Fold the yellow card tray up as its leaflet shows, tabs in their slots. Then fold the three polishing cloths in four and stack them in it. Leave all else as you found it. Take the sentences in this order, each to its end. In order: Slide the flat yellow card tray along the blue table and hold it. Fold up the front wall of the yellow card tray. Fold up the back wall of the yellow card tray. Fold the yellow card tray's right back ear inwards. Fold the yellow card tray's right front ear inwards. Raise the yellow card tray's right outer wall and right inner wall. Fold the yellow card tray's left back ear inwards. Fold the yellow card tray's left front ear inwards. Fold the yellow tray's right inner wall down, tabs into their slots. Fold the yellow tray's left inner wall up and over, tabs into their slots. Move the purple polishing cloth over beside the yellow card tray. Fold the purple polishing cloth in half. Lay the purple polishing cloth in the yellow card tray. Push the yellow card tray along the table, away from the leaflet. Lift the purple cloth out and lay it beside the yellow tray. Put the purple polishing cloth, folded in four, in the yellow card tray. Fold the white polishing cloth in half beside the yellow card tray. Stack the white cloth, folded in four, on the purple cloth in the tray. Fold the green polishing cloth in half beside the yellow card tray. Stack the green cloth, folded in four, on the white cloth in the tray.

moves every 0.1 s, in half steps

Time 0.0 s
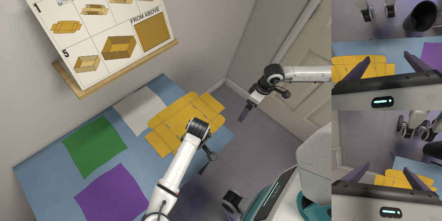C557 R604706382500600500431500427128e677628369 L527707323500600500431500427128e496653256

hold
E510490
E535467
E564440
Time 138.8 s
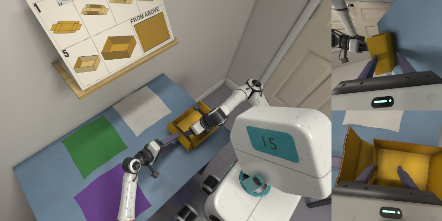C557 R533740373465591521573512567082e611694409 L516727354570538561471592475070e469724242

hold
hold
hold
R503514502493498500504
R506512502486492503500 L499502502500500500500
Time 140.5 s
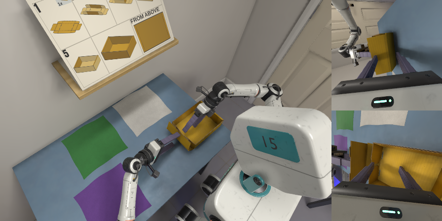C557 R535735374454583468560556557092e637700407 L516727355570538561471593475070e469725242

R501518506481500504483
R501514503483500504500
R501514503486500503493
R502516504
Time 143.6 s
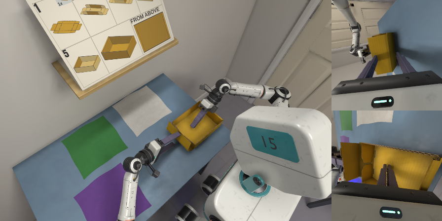C557 R540741380451576457557565550004e647701404 L517727355570538561471593475070e469725242

L509500508
L509500508499500502500
L509500508
L509500508498502503500
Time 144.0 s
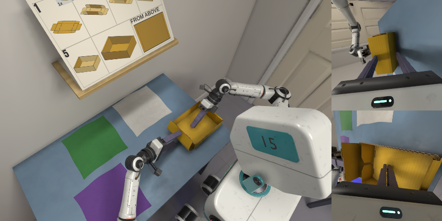C557 R540741380451576457557565550004e647701404 L519727357569539561471592475070e469725244

L509500508
L509500508496500502500
L509500508495500504500
L508498510
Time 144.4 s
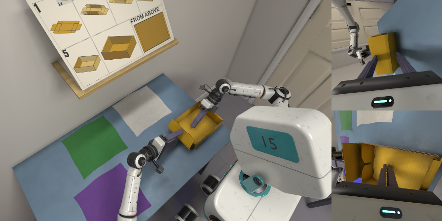C557 R540741380451576457557565550004e647701404 L521726358569542559468591472070e468723247

L508498510498500503500
L506498509497500505500
L506500509497500505500
L508502510495500504500
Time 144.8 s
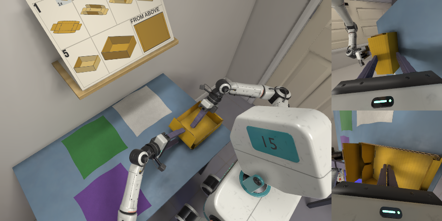C557 R540741380451576457557565550004e647701404 L522726359567545559466589471070e467722250

L508502510495500504500
L507500507495500504500
L507500507495500504500
L508502510496500507500
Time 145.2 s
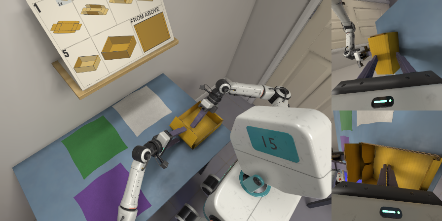C557 R540741380451576457557565550004e647701404 L524725361566549557463587468071e467720253

L508502510496500507500
L507502507494500506497
L507502507494500506500
L509502508494500506500e498482515
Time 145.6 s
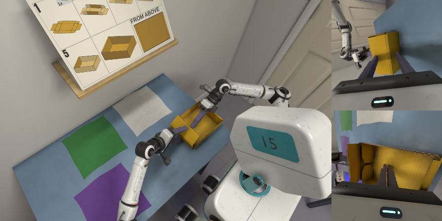C557 R540741380451576457557565550004e647701404 L525725362563554555459584465068e466717257

L508502510494500506500e498482515
L508502510494500506500
L507504507494500506500
L507504507496500507500
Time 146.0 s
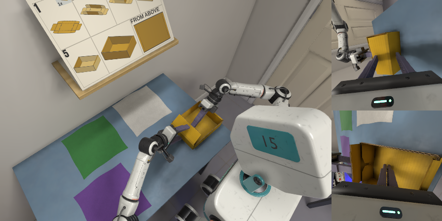C557 R540741380451576457557565550004e648701404 L527726364561559553456581461068e466713261

L509504508496500507500
L509504508493502507500
L507504507493502507500
L506504509493500507500
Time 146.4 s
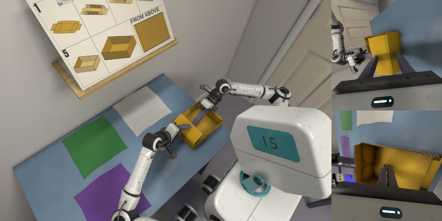C557 R540741380451576457557565550004e648701404 L529726365558565550451576458067e466710265

L505504508492500509500
L502504504491500511497
L501504503492500509500
L501504503494500506500
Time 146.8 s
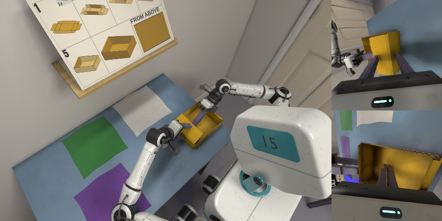C557 R540741380451576457557565550004e648701404 L529727366553571546446570454065e467706269

hold
L501504503
hold
hold
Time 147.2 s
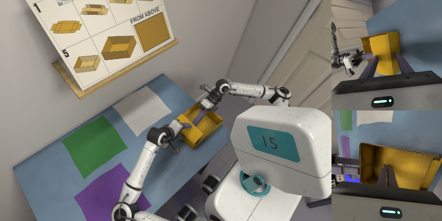C557 R540741380451576457557565550004e648701404 L529727366553571546446570453065e467706270

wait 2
L499502502499500502500
L499504502495498504500
L499506502493498507497
L499508502492500509500
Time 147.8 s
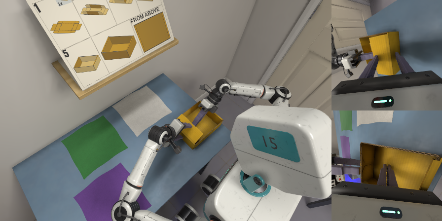C557 R540741380451576457557565550004e648701404 L529727366550575544444567451065e467704272

L499508502491500511500
L501508503490500512500
L501508503487500513496
L499508502487500513500
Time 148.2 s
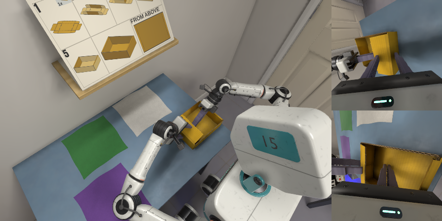C557 R540741380451576457557565550004e648701404 L529728366544582538438558446058e468699277

L499508502490498512500
L499508502490500512500
L499508502487500513496
L500508500487500513500
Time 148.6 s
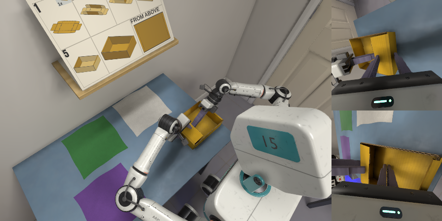C557 R540741380451576457557565550004e648701404 L529729366536588531434547442054e471695282

L500508500490500512497
L500508500490500512500
L500508500490500512500
L499506502490500512500
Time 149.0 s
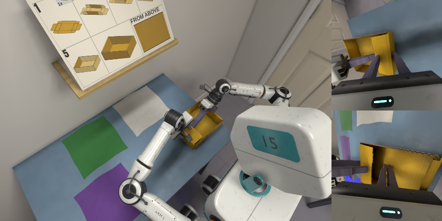C557 R540741380451576457557565550004e648701404 L529730366527593524430536439052e474690287

L497506501487500513495
L497506501487500513500
L499506502490500512500
L497508501490500512500
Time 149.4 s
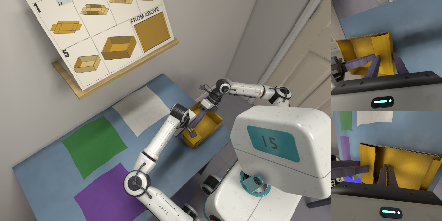C557 R540741380451576457557565550004e648701404 L529731365518597516427524436047e478686293

L498506499490500512496
L498506499490500512500
L498506499491500511500
L498508499493500507500
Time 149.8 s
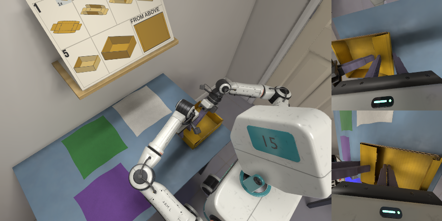C557 R540741380451576457557565550004e648701404 L529731365510599510426514435043e482682297

L498508499494500506496
L498508499494500506500
L497506501494500506500
L497506501495500504500
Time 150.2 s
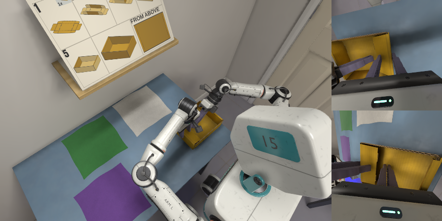C557 R540741380451576457557565550004e648701404 L529732365507600506425509434039e484681299

L497506501495500504497
L498508499495500504500
L497508498495500504497
L497510498495500504500
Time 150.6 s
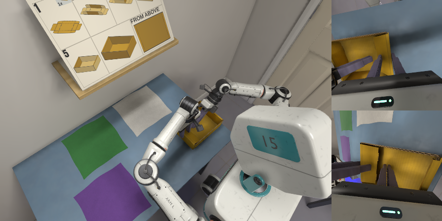C557 R540741380451576457557565550004e648701404 L528733365504600503425505434035e486680301

L498510499494500506497
L497508501496500507500
L497510501497502505496
L497512498
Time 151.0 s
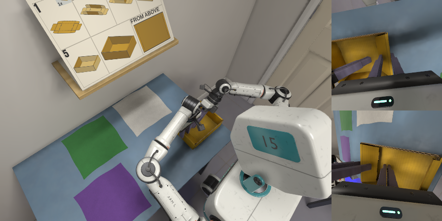C557 R540741380451576457557565550004e647701404 L528733365500600500425500434029e488679302

L497514498497500501496
L495518497
L497518498500500500496
L495516497500500500500
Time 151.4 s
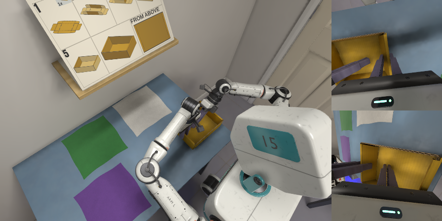C557 R540741380451576457557565550004e648701404 L527736364500600500425500434023e487681302

L495516497498500499496
L495512497
L493514496
L493516496498500503496
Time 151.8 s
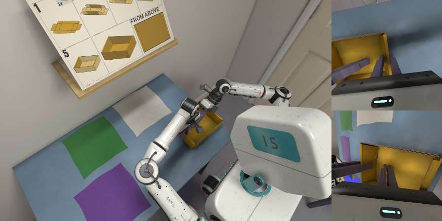C557 R540741380451576457557565550004e648701404 L527736364501600501425501434021e486681301

L492518495
L492518495496500502500
hold
L492518495496500502505
hold
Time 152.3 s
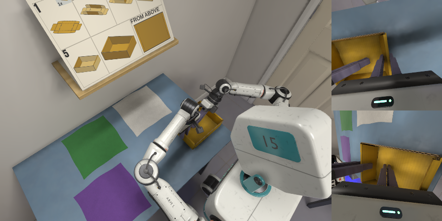C557 R540741380451576457557565550004e648701404 L527736364501600502425502434021e486681301

hold
L493512496493500503504
L495506497
L495500497
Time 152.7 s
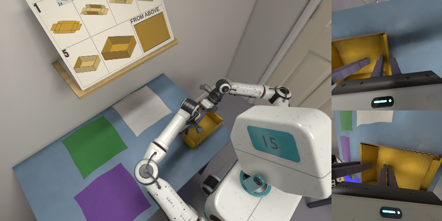C557 R540741380451576457557565550004e648701404 L527736364501600501425502434021e486681301

L493496496496500502500
R505518503
L492496495
hold
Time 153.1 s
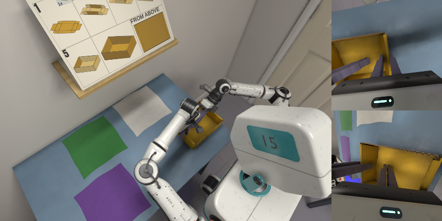C557 R540741380451576457557565550003e648701404 L527736364501600501425502434021e486681301

hold
hold
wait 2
L493496496496500502490
hold
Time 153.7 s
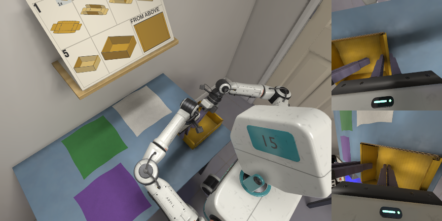C557 R540741380451576457557565550003e647701404 L527736364501600501425502434020e486681301

hold
hold
hold
L495498497496500502491
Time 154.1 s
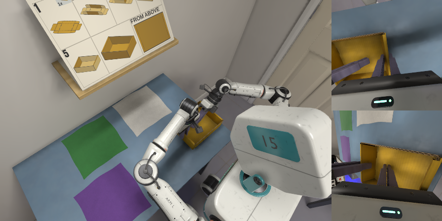C557 R540741380451576457557565550004e647701404 L527736363501600501425502434016e486681301

L495498497496500502492
L496500500496500502492
L496500500497500505493
L497500501497500505494
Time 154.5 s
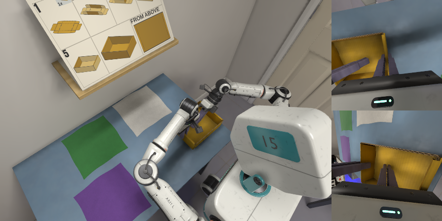C557 R540741380451576457557565550004e647701404 L526735363500600501425501434010e486681301

L497502501496500502494
L499502502497500501495
hold
hold
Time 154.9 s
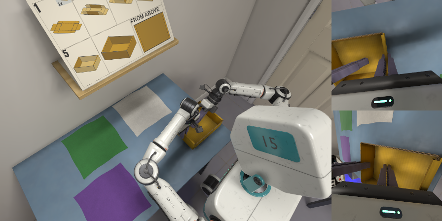C557 R540741380451576457557565550004e647701404 L526735363500600500425500434008e486681301

R507502504 L501502503500500500507
R508488505504500493500
R507476504505496496500
R502464501505492503504
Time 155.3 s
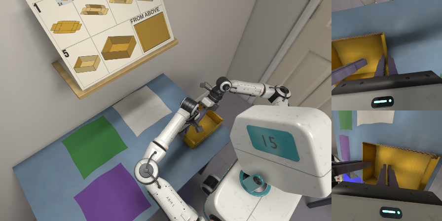C557 R542737381453578458557563552006e647700404 L526735363500600500425500434009e486681301

R502464501508486510500
R503468502508482517506
R503470502507480519500 L500504500
R503472502507480519500
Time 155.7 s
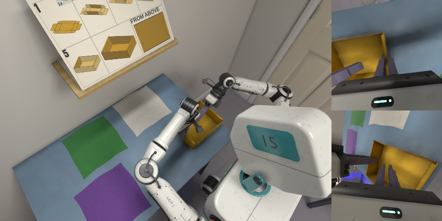C557 R542729381450574456542565563012e648699404 L526735363500600500425500434009e486681301

R503474499506480520500 L500508500
R503476499506480520507 L500510500
R502482501509480520500 L498514499
R500486500509482520505 L498516499
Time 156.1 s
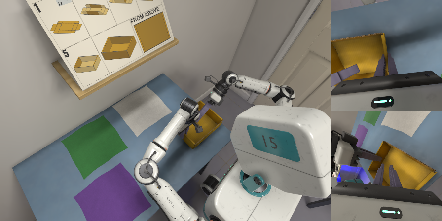C557 R543725381445569453521566572024e651698403 L526736363500600500425500434009e486681301

R499490497508484521500 L498518499
R498494499509484523506 L498520499
R498494499509484523500 L498520499497500501507
R498496499509482523505
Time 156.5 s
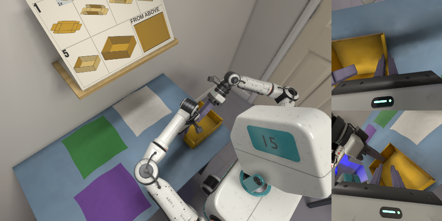C557 R543723380440563450500563578035e654698401 L526737363500600500425500434010e486681301

R497494498509484523500
R498494499509484523505
R499496497510484521500
R499496497510484521506
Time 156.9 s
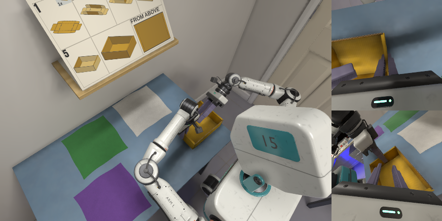C557 R543722379437557447480554582046e657699400 L526737363500600500425500434009e486682301

R498494496509484523500
R499494497508484521505
R498496496509484523500
R496498495510484521507
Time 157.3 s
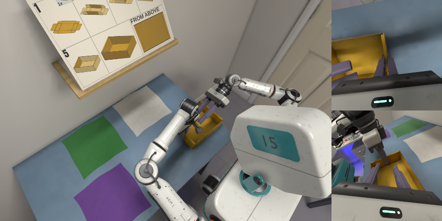C557 R542721379434550443462543582058e658700399 L526737363500600500425500434009e486682301

R493498493512486522500
R491498492512488522507
R490500489514488523500
R489500488513488525508
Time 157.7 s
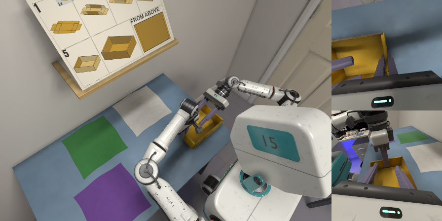C557 R540720376432544441447527581073e658701399 L526737363500600500425500434009e486682301

R489502488512488522500
R488502490512488522507
R484502485514488523500
R479500482512490522500e491510504
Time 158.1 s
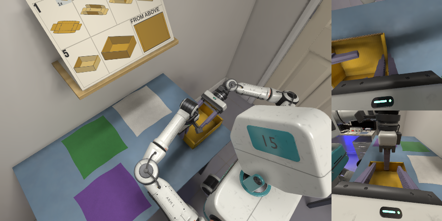C557 R537720373430538439437509577080e657704399 L526737363500600500425500434009e486682301

R473502476509492515500
R465504469505496510500
R462506466
R464506467501498503500
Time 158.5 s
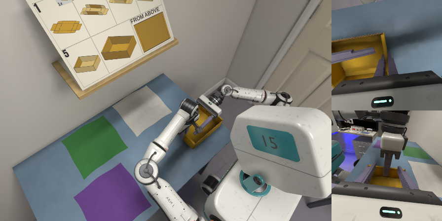C557 R530721366430535438434502575080e652708401 L526737363500600500425500434009e486682301

R468508472
R473508478
R484504488
hold
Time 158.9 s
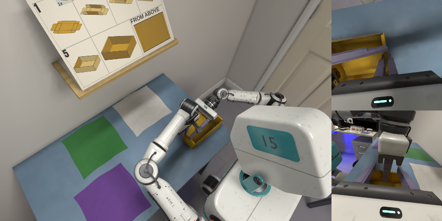C557 R525722362430535438434501575080e646711402 L526737363500600500425500434009e486682301

hold
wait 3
R501504503
R502508504501502503500
R502508504
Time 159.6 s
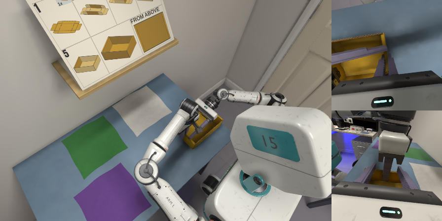C557 R525723363429534438434500575080e647711402 L526737363500600500425500434009e486682301

R502506501
R500508500
R500510500
R501512503500500500500
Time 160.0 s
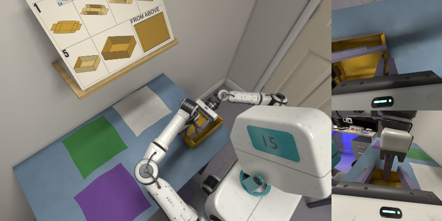C557 R526724363429533438435500576080e648711401 L526737363500600500425500434009e486682301

R501516503
R501520503
R502522501
hold
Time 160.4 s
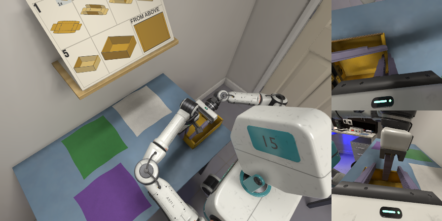C557 R525724363428531438435500576080e648712401 L526737363500600500425500434009e486682301

R503524502
hold
R501502503501500498500 L499502502
R502502504502500497500
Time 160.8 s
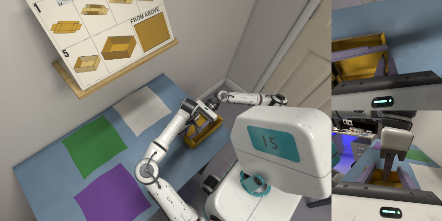C557 R525724362428531438435500576080e648713401 L526737363499600500425499434009e487681301

hold
hold
hold
hold
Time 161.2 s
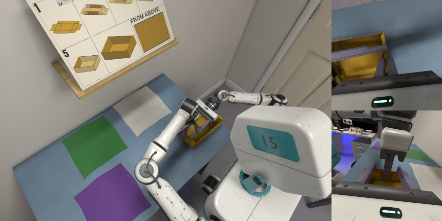C557 R525724363428532438435500576080e648712401 L526737364500600500425500434009e486682301

R503500502502498497500 L500498500500500500516
R504494505 L500496500500500500531
R506490509 L500492500
R510488511 L500488500
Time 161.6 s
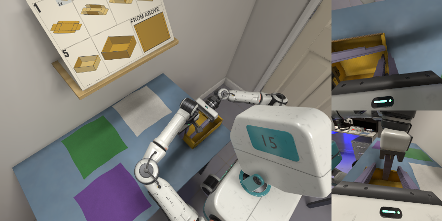C557 R526723364429534438434500575080e648711401 L526736364500600500425500434021e486681301

R513492513 L500490500
R515494514 L500496500
hold
R502500504
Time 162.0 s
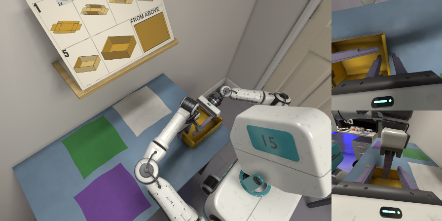C557 R529721366429534438434500575080e651709401 L526735364500600500425500434040e487680301

L500500500
R500500500
L500498500
R500492500e502488501 L500492500e500492500
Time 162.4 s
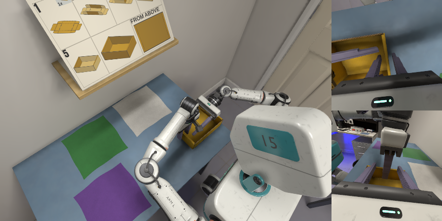C557 R529721366429534438434500575080e651709401 L526735364500600500425500434040e487680301

R500478500e502474501 L500478500e500478500
R500462500e500466500 L500462500e500464500
R500452500e500460500 L500452500e502456501
R500452500e500458500 L500452500e502456501
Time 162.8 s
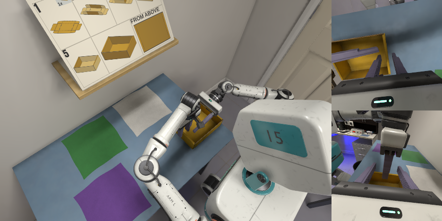C557 R529712367429534438434500575080e651702401 L526726364500600500425500434040e487673301

R500456500e500458500 L500456500e500458500
R500460500e500458500 L500458500e500458500
R500460500e500458500 L500460500e500458500
R500460500e503458499 L500460500e500458500
